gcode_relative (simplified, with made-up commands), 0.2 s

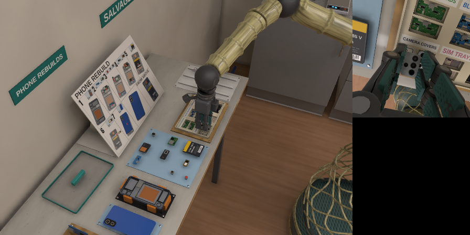R 808 140 905, 0 -1 -100, -21 -98 1, 26. Base. Camera 719 1119 1904, 14 -70 -70, -98 -20 0

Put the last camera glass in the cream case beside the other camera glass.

G91 G1 X1.5 Y7.6 Z-9.0 A0.2 B0.2 C0.3 S21.7
